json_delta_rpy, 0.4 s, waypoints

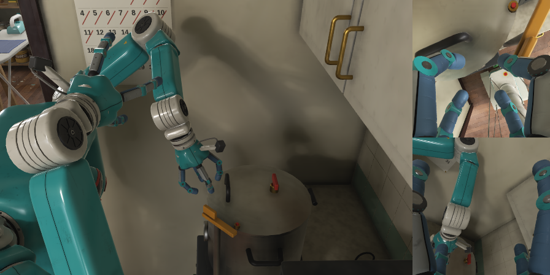R 273 -118 748, 18 98 -7, 98 -18 5, 126, tips 0 -73 123, 72 0 123, 0 72 123, -72 0 123. L 425 22 403, 38 -7 -92, 33 -92 21, 50, tips 0 32 123, 32 0 123, 0 -31 122, -32 0 122. Camera 423 -700 1007, 0 84 -54, 100 -1 0

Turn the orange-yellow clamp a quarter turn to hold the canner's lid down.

{"right": {"position": {"x": 0.6, "y": 0.0, "z": -0.1}}, "left": {"position": {"x": 14.5, "y": -53.9, "z": 8.9}, "rotation": {"roll": 4.0, "pitch": 15.1, "yaw": -14.2}, "grip": 0.44, "thumb": {"thumb_x": 0.0, "thumb_y": 1.4, "thumb_z": 0.3}, "index": {"index_x": 2.8, "index_y": 0.0, "index_z": 0.4}, "middle": {"middle_x": 0.0, "middle_y": -2.6, "middle_z": 0.3}, "ring": {"ring_x": -2.7, "ring_y": 0.0, "ring_z": 0.4}}}
